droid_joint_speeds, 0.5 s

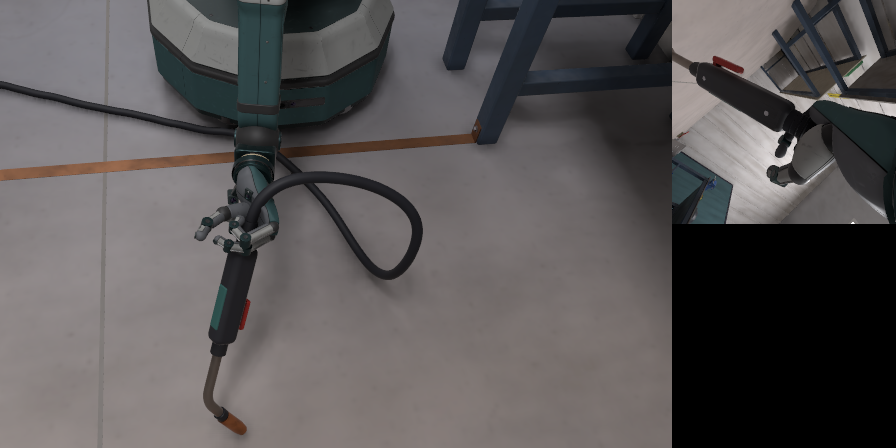R joints 14 63 93 -76 -94, 760 -205 339, 62 -77 17, 77 63 5, 4, tips 10 17 124, 20 34 105, 4 38 67. Torso joints 21. Base. Camera 1254 -224 1102, -54 20 -81, 22 97 10

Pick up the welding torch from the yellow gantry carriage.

[0.06, -0.23, 0.21, 0.16, -0.23, 0.95, -0.011, 0.002, 0.000, 0.001, 0.001, -0.002, 0.004, 0.000, 0.003, 0.000, 0.000, 0.000, 0.000]
